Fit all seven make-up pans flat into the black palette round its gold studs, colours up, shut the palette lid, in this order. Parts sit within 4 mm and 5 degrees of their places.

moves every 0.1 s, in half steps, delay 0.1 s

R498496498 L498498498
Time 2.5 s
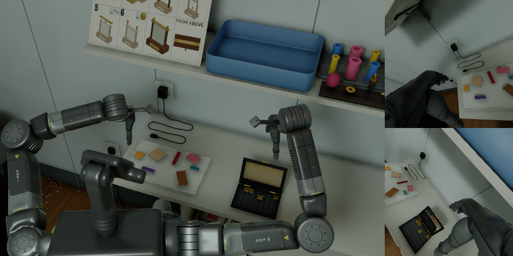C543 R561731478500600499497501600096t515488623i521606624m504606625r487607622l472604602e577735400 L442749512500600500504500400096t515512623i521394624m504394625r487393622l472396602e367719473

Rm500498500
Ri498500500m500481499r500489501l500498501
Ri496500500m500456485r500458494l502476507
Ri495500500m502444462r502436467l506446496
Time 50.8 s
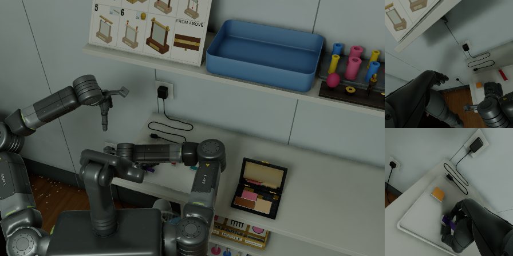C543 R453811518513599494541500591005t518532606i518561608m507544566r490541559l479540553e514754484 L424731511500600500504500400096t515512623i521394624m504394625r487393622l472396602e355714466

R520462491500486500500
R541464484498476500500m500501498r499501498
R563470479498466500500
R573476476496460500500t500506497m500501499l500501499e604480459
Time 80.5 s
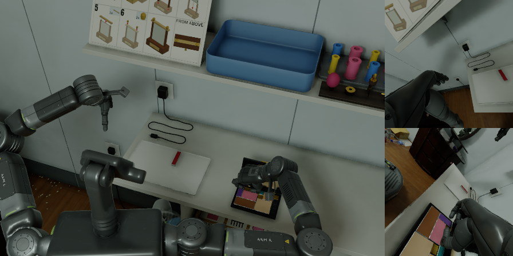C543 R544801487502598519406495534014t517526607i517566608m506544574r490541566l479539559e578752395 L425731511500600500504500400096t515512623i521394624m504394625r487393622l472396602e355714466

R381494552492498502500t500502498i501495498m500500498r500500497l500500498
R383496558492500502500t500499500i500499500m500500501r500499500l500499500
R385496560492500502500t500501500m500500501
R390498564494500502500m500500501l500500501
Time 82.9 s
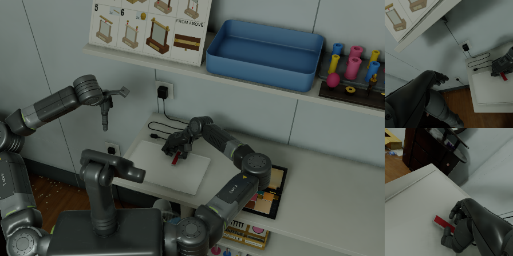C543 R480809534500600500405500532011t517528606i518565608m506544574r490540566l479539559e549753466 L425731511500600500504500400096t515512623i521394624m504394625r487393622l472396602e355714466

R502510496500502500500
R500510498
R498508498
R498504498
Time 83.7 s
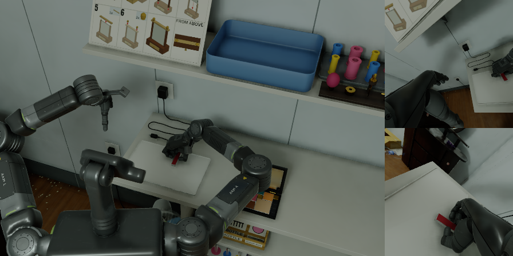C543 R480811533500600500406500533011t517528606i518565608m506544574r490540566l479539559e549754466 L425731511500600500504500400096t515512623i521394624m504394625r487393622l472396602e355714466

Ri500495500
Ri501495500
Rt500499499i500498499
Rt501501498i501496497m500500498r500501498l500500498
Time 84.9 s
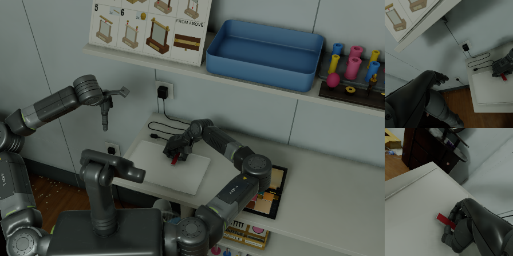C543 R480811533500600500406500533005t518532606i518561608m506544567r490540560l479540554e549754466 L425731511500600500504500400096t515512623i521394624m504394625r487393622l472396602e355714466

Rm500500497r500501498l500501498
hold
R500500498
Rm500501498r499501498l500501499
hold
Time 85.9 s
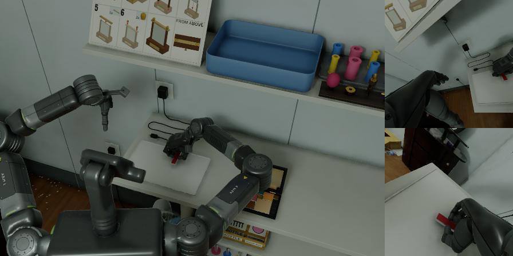C543 R481809533500600500406500533006t518532607i518561608m506545563r490543556l478542551e549753466 L425731511500600500504500400096t515512623i521394624m504394625r487393622l472396602e355714466

R557468445502500504500
R574474428
R586480420500500504500
R590484421500500504500
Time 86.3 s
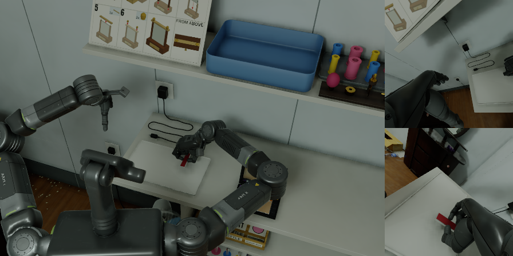C543 R492803522498600501406498533006t518532607i518561608m506545563r490543556l478542551e559751456 L425731511500600500504500400096t515512623i521394624m504394625r487393622l472396602e355714466

R594488423500500506500e559500399
R596492425e551498399
R596494427500500504500e541500402
R596496429500500504500
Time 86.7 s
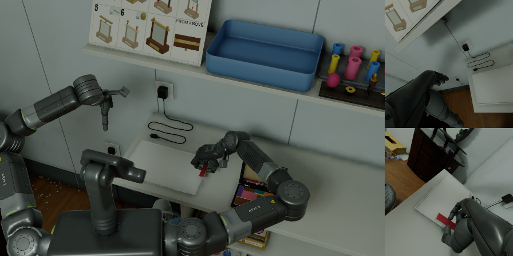C543 R510801508495600502406494533006t518532607i518561608m506545563r490543556l478542551e571751436 L425731511500600500504500400096t515512623i521394624m504394625r487393622l472396602e355714466

R598496429500500504500
R600498429500500504500
R600498433500500504500
R602498435500500504500
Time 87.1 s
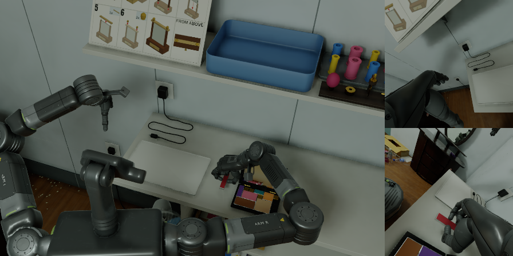C543 R529801494492600502406491533006t518532607i518561608m506545563r490543556l478542551e577752417 L425731511500600500504500400096t515512623i521394624m504394625r487393622l472396602e355714466

R603500437500500504500
R603500437500500504500
R605504441500500504500
R605506445500500504500e498502456
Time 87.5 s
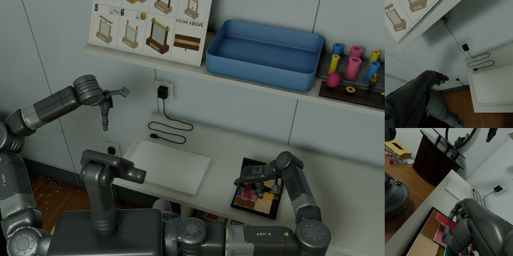C543 R549802482488599503406488533006t518532607i518561608m506545563r490543556l478542551e578751402 L425731511500600500504500400096t515512623i521394624m504394625r487393622l472396602e355714466

R599512453500500504500e498506470
R588516459
R562520471500500502500
R537520482
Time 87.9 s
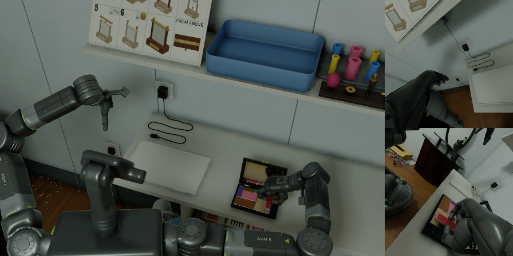C543 R568804474486599503407485533006t518532607i518561608m506545563r490543556l478542551e578752395 L425731511500600500504500400096t515512623i521394624m504394625r487393622l472396602e355715466

R514514493
R502504496
hold
hold
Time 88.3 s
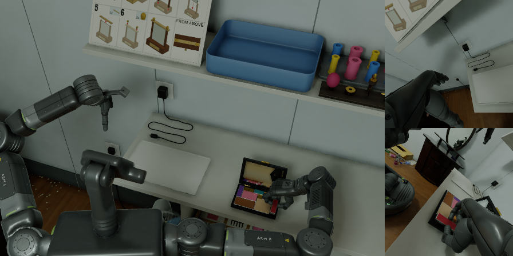C543 R571807472485599503407485534006t518532607i518561608m506545563r490543556l478542551e578751395 L425731511500600500504500400096t515512623i521394624m504394625r487393622l472396602e355715466

hold
hold
R498496500
hold
hold
R498496498
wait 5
R496502498
R496506500500500498500
R496512498
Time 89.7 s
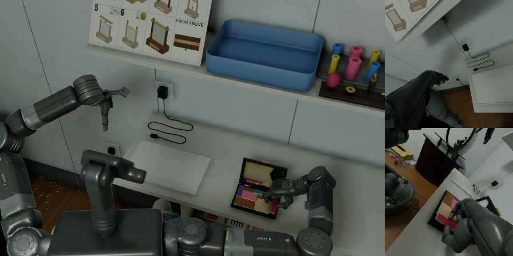C543 R571807472486599503407485534006t518532607i518561608m506545563r490543556l478542551e578751395 L425731511500600500504500400096t515512623i521394624m504394625r487393622l472396602e355714466

R498512500
R498508498
hold
hold
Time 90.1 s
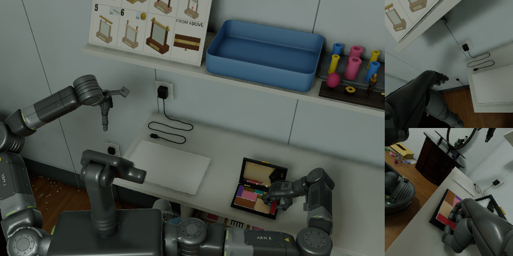C543 R571810472486599503407486534006t518532607i518561608m506545563r490543556l478542551e578751395 L425731511500600500504500400096t515512623i521394624m504394625r487393622l472396602e355714466

hold
Rt500503499i501497499
Rt501500500i500499500
Rt500499500i500501500
Rt500498500i500502500
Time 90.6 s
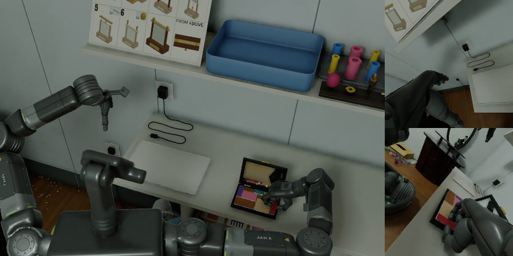C543 R571810472486599503407486534006t518532607i518561608m506545563r490543556l478542551e578751395 L425731511500600500504500400096t515512623i521394624m504394625r487393622l472396602e355714466

Rt500497500i500503500
Rt500499500m500499505r500499502l500499503
Ri499502500m500499506r500498506
Rm500500506r500499504l501497504
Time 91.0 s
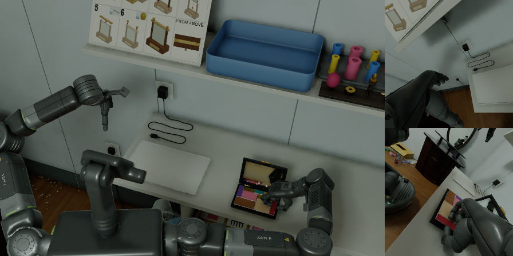C543 R571810472486599503407486534010t518529607i518563608m506545564r490543556l478541552e578751395 L425731511500600500504500400096t515512623i521394624m504394625r487393622l472396602e355714466

Rt499500500m500500506r500499503l501499505
Rm500499505r500498504
Rm500500502l500500503
Rm500500502r500499503l500500502
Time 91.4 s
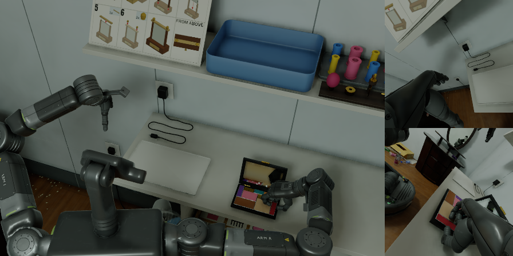C543 R571810472486599503407486534010t518530607i517565608m506544572r490541562l479539557e578751395 L425731511500600500504500400096t515512623i521394624m504394625r487393622l472396602e355714466

Rm500500502r500500502
R498494500m500500502
R498480500m500500501r500501501
R496458502500500498500r500501501
R487428509500500496500
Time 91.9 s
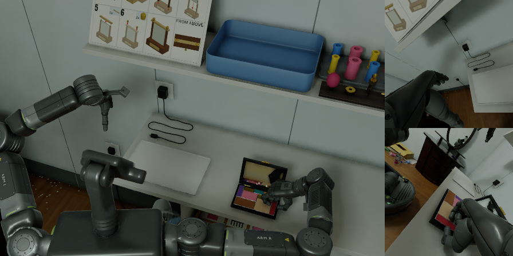C543 R571809472486599503407486534010t517529607i517565608m506544574r490540565l479539559e578751395 L425731511500600500504500400096t515512623i521394624m504394625r487393622l472396602e355715466

R479406519500500494500t500499500i500501500
R472392535498500492500
R469394548498500492500
R472412575498500492500
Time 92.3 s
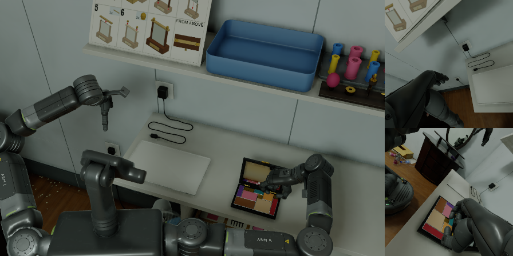C543 R568793476490599503406489534011t517529607i517565608m506544574r490540566l479539559e578751396 L425731511500600500504500400096t515512623i521394624m504394625r487393622l472396602e355714466

R479434597498502492500
R490460616498502492500
R498480618498502492500
R508502609498500492500e472488617
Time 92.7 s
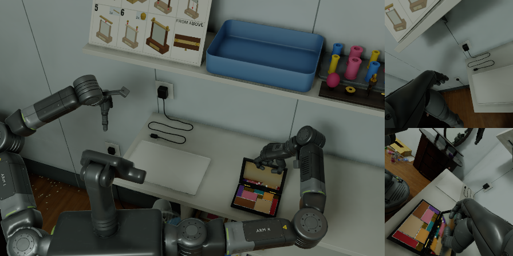C543 R565780493495600502406495534011t517529607i517566608m506544574r490540566l479539559e578750415 L425731511500600500504500400096t515512623i521394624m504394625r487393622l472396602e355714466

R515522589498500492500e469492595
R513544549e483498553
R504558506 Le502496498
R492542468
